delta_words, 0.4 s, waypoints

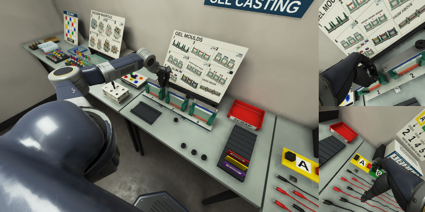R 539 414 39, 0 100 0, 60 0 80, 96, tips 15 -12 123, 21 106 124, 4 106 125, -13 107 122, -28 104 102. L 25 484 601, 3 100 -1, -59 0 -81, 17, tips 14 -29 124, 24 -60 126, 6 -61 125, -10 -43 56, -22 -42 51. Base. Head 37 49. Camera 617, 0 75 66, 100 0 0

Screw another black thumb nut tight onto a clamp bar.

R right 0 L left 23 up 2 away 1 tipaway 1 tipleft 2 open 9t500505500i500495500m500495500r500501500l500500500 B500500500
